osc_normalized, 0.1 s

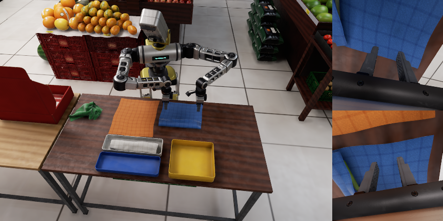R 337 4 46, 5 -1 -100, -97 23 -5, 37. L 390 224 47, 6 -2 -100, -97 24 -6, 36. Base. Camera 1439 -166 1159, -68 11 -72, 15 99 0

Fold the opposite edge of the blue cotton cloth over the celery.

[-0.076, 0.028, -0.008, 0.002, 0.017, 0.000, 0.34, -0.072, 0.031, -0.007, 0.011, 0.022, 0.000, 0.34, 0.000, 0.000, 0.000]
